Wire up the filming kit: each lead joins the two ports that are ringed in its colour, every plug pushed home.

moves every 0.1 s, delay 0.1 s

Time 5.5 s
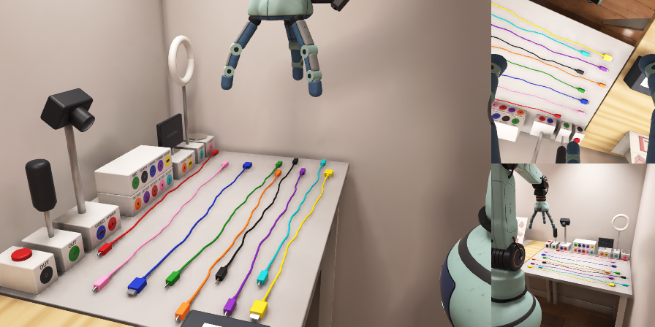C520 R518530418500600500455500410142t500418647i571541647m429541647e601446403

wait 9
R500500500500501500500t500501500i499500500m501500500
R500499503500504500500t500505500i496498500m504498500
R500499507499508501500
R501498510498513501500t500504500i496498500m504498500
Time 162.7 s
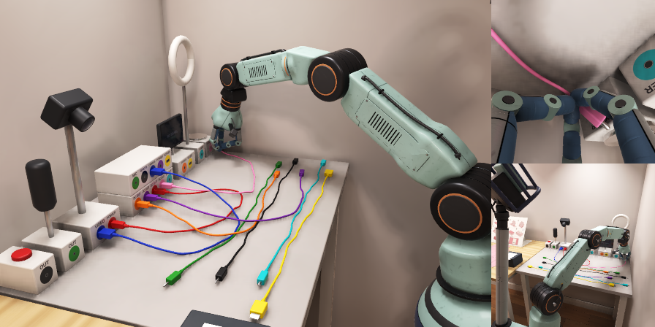C520 R483608573477593528407470523000t500494633i506501644m493502644e555540490

hold
hold
R502500500
R505500499i491498496m511497496
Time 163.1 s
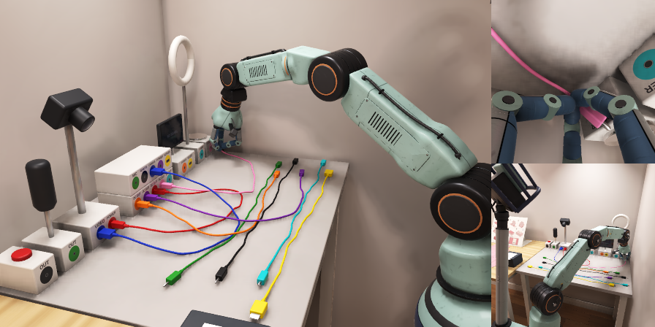C520 R484608573477593528407470523000t500494633i506502644m493502644e555540490

Ri487496494m516494493
Ri483495490m517494492
Ri480494487m519494488
Ri477495485m522494485
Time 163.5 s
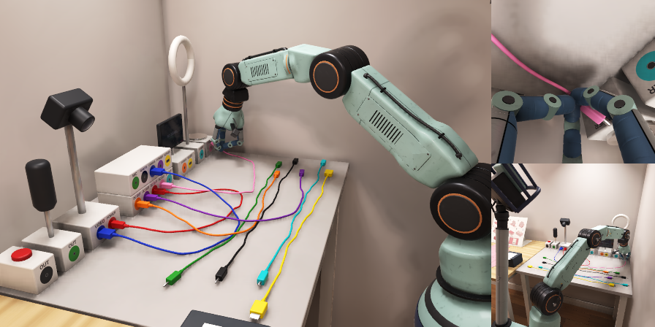C520 R485608573477593528407470523000t500493633i507501645m494501645e556538490

Ri476497485m523495485
hold
hold
Ri509505501m491505501
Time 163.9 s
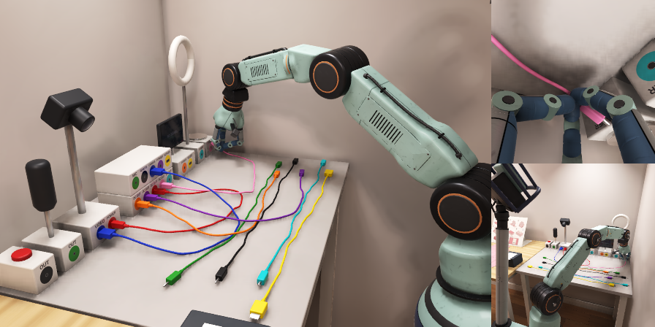C520 R485608573477593528407470523000t500493633i507501645m495501645e556538490

Ri511506501m489506501
Ri510505499m490505499
Ri509505501m488507501
Ri502501501m488507502
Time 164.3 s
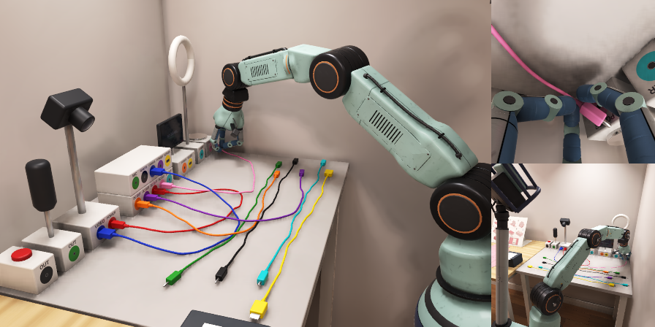C520 R485608573477593528407470523007t500495633i514506645m487505645e556538490

Ri499499502m491506504
Ri497498501m500502504
Rm511496501
Ri498500500
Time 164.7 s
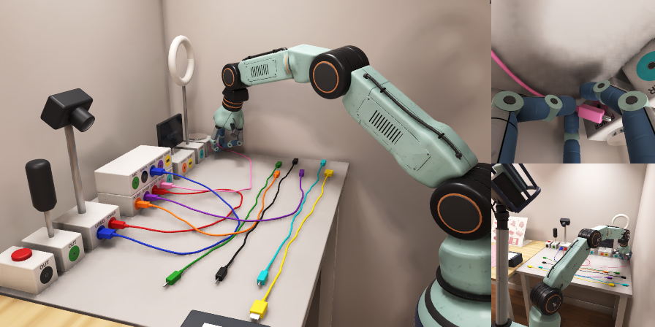C520 R485608573477593528407470523017t500495633i516507646m477512648e556538490

Rm507496498
Ri499501500m502499498
Ri499501500
hold
R500499500500498503500
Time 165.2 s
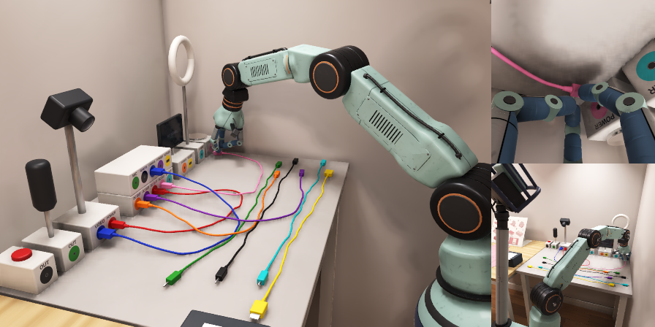C520 R485608573477593528407470523008t500495633i514507646m487507646e556538490

R501497500500496506500
R501495501501494508500
R501494501501492510500
R501494501501491512500
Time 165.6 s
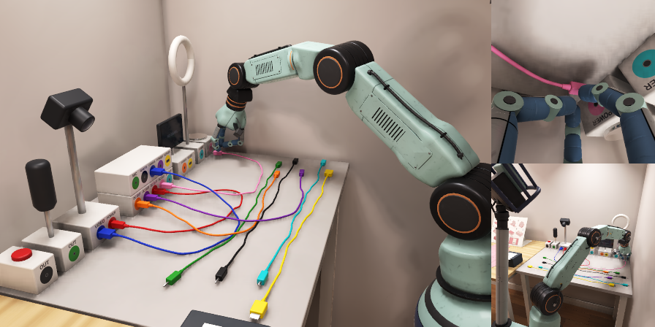C520 R485606573468591527409463517008t500495633i514507646m487507646e559535489

R501493502501491512500
R501495502501493509500
R501496501501496506500
R500498500500498503500
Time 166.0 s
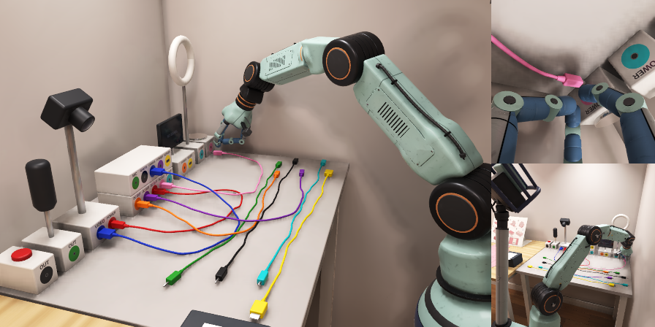C520 R485604573451584524414449506008t500495633i514507646m487507646e563531489

hold
hold
hold
Ri501501500m498502500
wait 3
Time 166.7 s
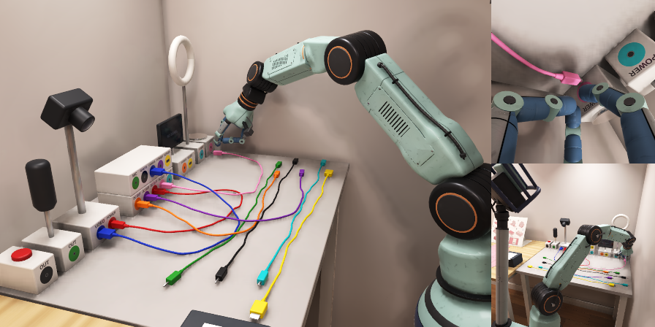C520 R485603573449583523416446504010t500495633i514508646m485509646e564530489

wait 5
R500506500500501500500
R500512501
R499518501500501500500
R498520501
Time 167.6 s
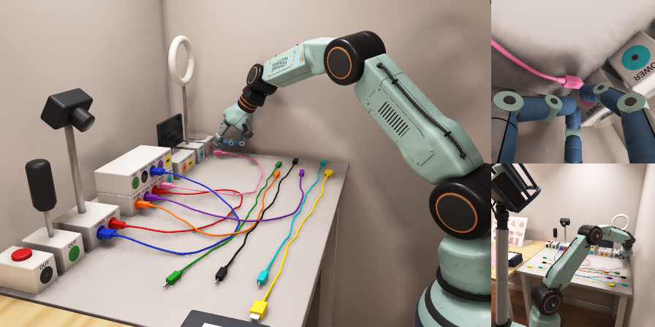C520 R485606573449583523416446505010t500495633i515508646m485509646e564531489

R497515500
R497508500
hold
Ri502500501
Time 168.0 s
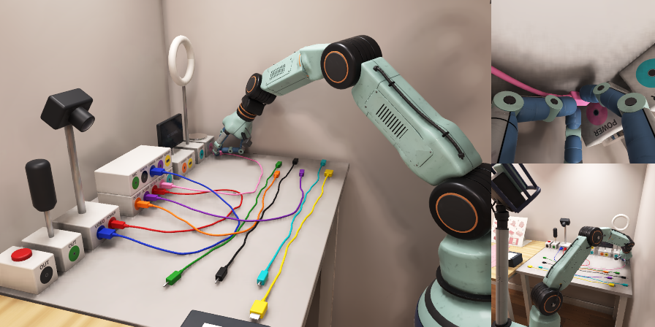C520 R484612574449583524416446506010t500495632i514509646m485509646e562533490

hold
Ri504500502
Ri493494500m508495500
Ri484489492m517490492
Ri485490492
Ri487491493m520489487
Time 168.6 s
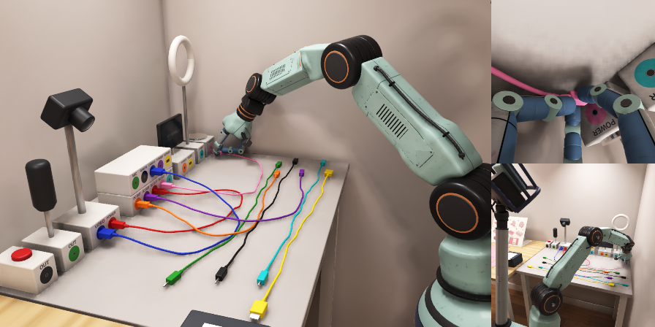C520 R484611574449582524416446505006t500494632i512507647m488506647e562533490

Ri488492493
hold
Rt500502500
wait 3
R503497499500502498500
R506490498501505497500
R509479497501508496500
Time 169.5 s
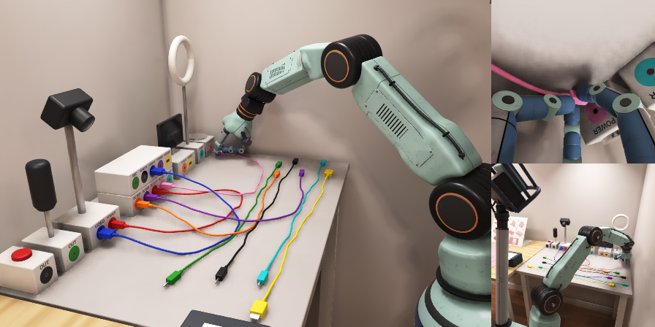C520 R484610573451583525415448507005t500493634i513505647m490504646e562532490

R511473496501509496500
R506482498501507496500
R499492501501505497500
R497498502500503498500
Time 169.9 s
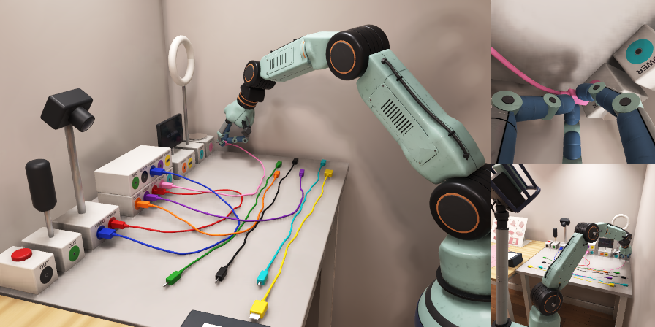C520 R488602573458585531414452516005t500493634i513505647m490504646e564527485

hold
hold
hold
R499504498498501502500
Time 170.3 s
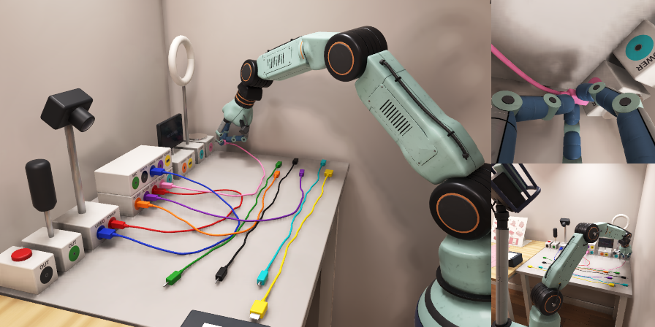C520 R487602573460586532414453517005t500493634i513505647m490504646e563528485

R498507495496501503500
R498510492494502505500
R498512490492503507500
R498514490491503507500
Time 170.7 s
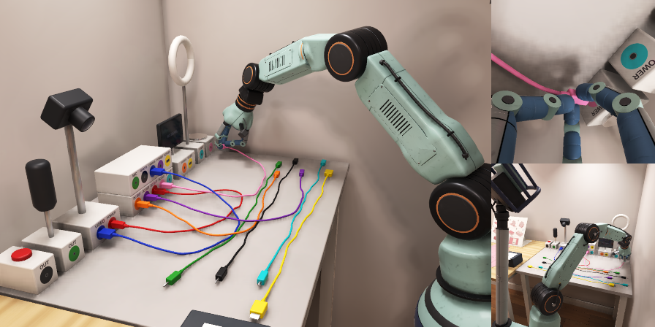C520 R486605570455585527417449523005t500493634i513505647m490504646e563528485

R498515492492502506500
R499513495495502504500
R500508498497501502500
R500504499
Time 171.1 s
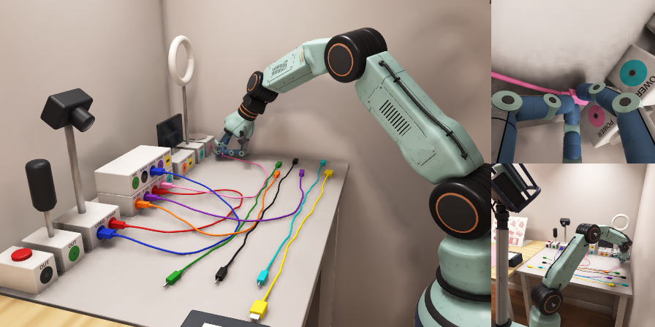C520 R485611567450584521422446531005t500493634i513505647m490504646e563529486

hold
R500502500500500500500
hold
Rt500500501i502501500m500500498
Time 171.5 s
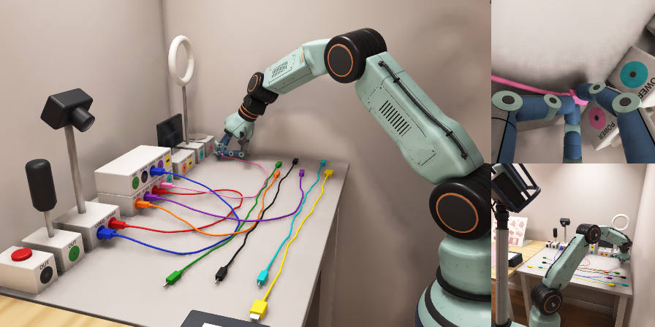C520 R485611567449584520422446531005t500493633i513505647m491504646e563529487

Rt500500501i504502500m490506499
Ri504502500
Rt500499500i503501499m490506498
Ri499500500m497502501
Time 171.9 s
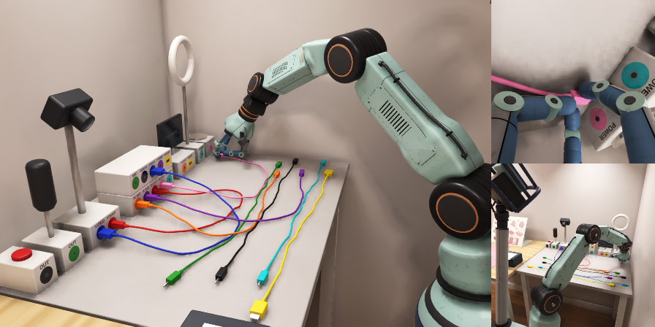C520 R485611567450584520422446531012t500495633i517507647m483509644e563529487

Ri498499500m501499501
Rm503498502
Rm503498501
hold
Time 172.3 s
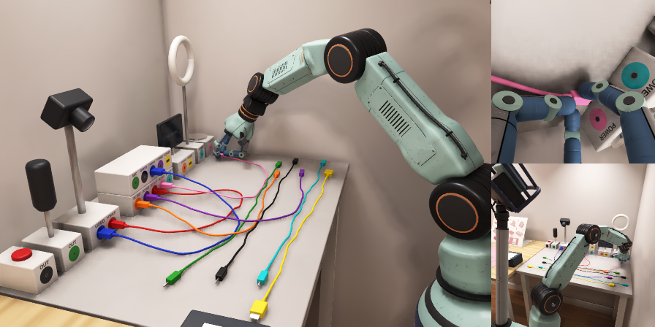C520 R485611567450584520422446531012t500494632i516506647m482509646e563529487

hold
Rm501499500
hold
R500498500
R500486500
R500474501i499500500
R501480500i499501500m501501500
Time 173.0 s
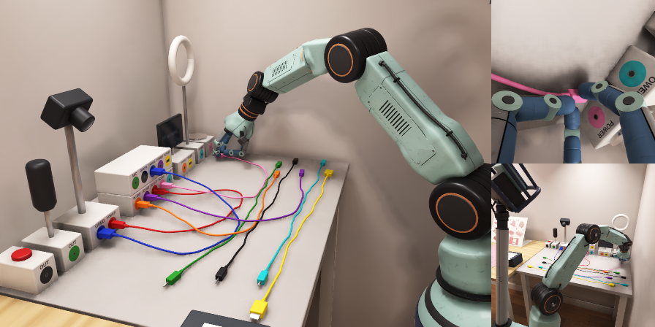C520 R485609567450584520422446531011t500494633i516506647m484508646e564528486

Ri500502500
Rm501501501
Ri500502500
Rt500488504i490495487m511494488
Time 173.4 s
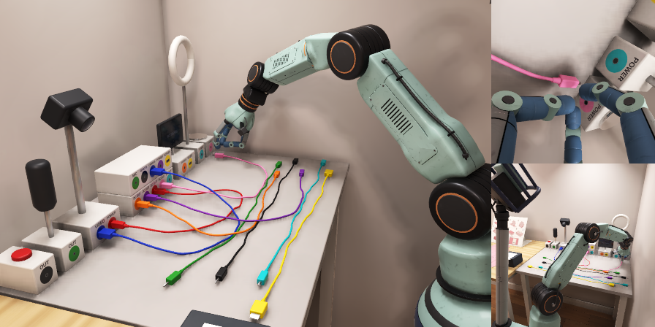C520 R486604567450584520422446531011t500494633i515508647m485509646e565527486

Rt500472503i488494486m512493486
hold
R500499500
Ri497500497
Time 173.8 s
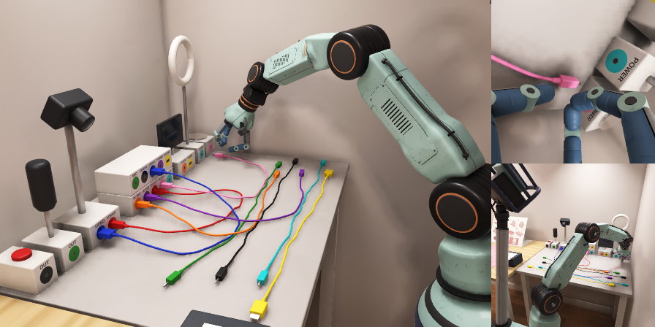C520 R486604567450584520422446531014t500468636i506502635m494503635e565527486

Rt500500498
Rt500504496
R500499500500499500500t500505497
hold
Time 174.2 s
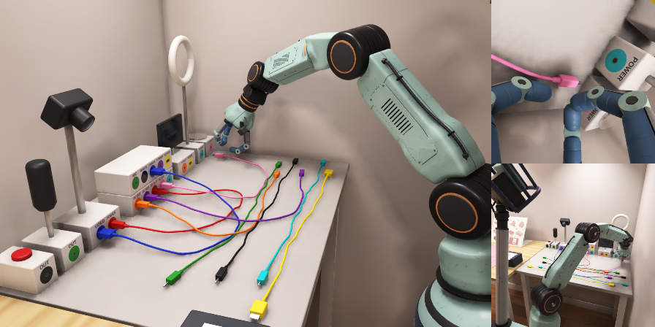C520 R486604567450584520422446531014t500468634i507502634m494502635e565527486

hold
Rt500501500
hold
R500499499t500498501
Rt500502500i490496492m510495492
R500499500500499500500t500500499i497500498m503500498
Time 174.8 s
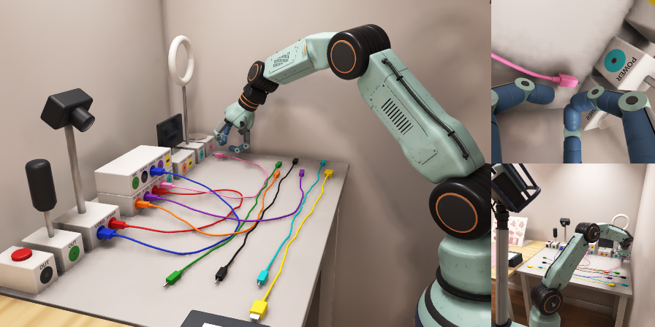C520 R486603567449584520422446531013t500470633i507502634m494502634e565527486

hold
Rm502501499
R500499499i498501499m502500499
Rt500500501
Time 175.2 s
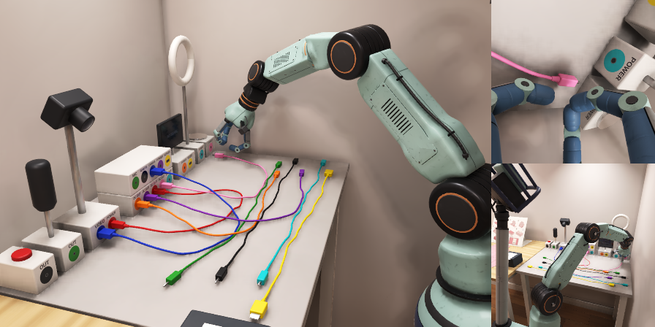C520 R486603567449584519421446530012t500471632i506502633m494502634e565527486

hold
Ri494498495m506497495
R501500500t500509496i484492485m517491484
R501499500500499500500t500518490i476487472m525487471
Rt500519488i474488469m526488468
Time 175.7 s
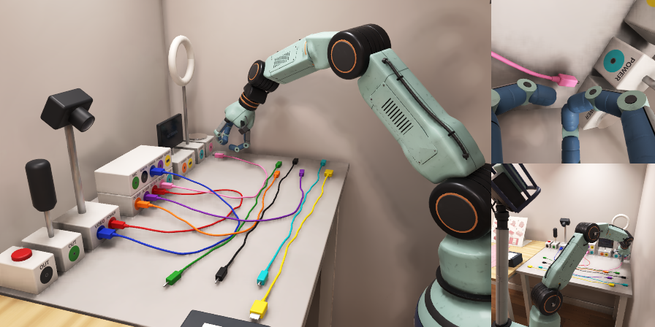C520 R486603567449584519421446530008t500476631i506498631m495497631e565527485

Rt500500504i500507503m499507503
Rt500502505
R500499499t500503504i501508503m498508503
Rt500506502
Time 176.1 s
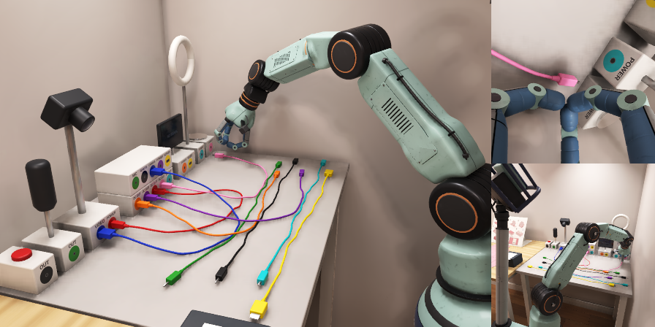C520 R486603567449584519421446529004t500483632i506500632m493500633e565527486

Rt500506501i500501500
Rt500505500m501500500
Rt500505500i499500500
Rt500506500
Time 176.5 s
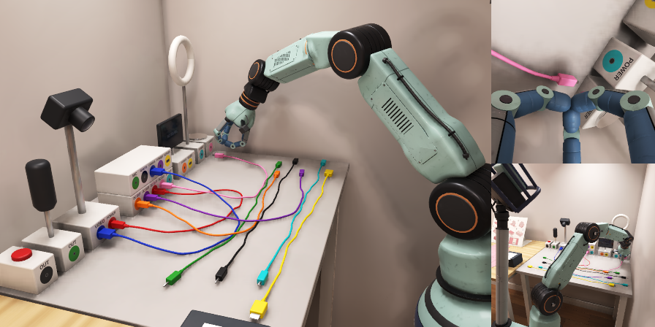C520 R486602566449584519421446529001t500489633i507502633m493502633e565527485

hold
Rt500505499i496498503m504498503
Ri502501506m498502506
Ri503502506m497502506
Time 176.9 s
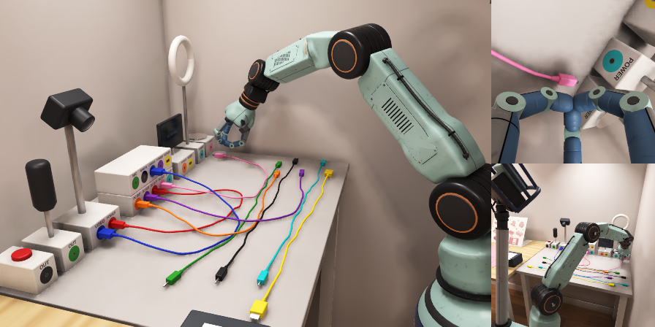C520 R486602566449584519421446529000t500492635i507503636m493503636e565527485

Ri505503506m495503506
Ri505503506m495503506
Ri505503506m495503506
hold
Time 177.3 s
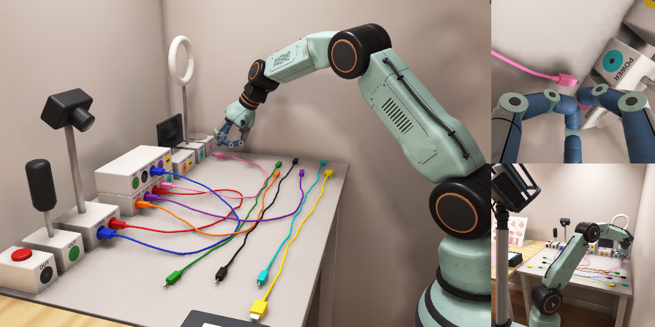C520 R486602566449584519421446529006t500496633i512507644m487507644e565527485

hold
hold
hold
Ri502501500m499501500
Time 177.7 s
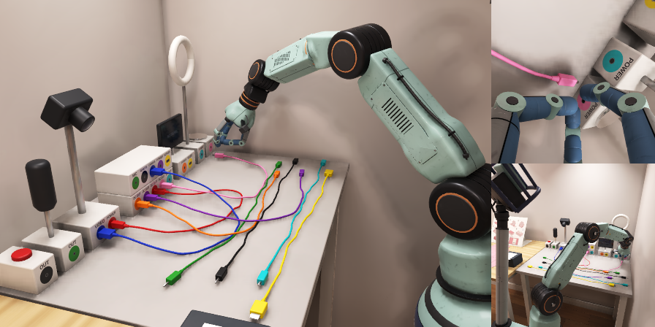C520 R486602566449584519421446529010t500496633i515508646m485508647e565527485

hold
hold
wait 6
R500507501500499500500
R500514501
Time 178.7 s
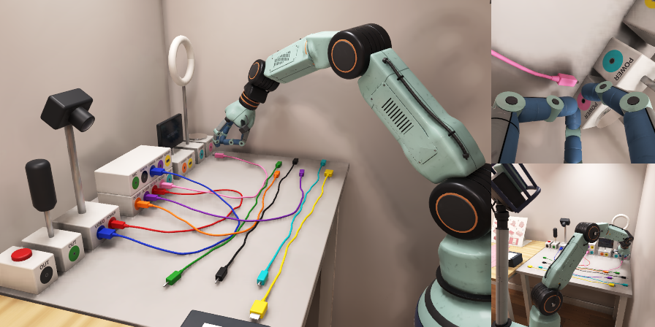C520 R486602566449584519421446529012t500496633i517509646m484509647e565527485

R500520501500499500500
R499522501
R498517502
R497508502
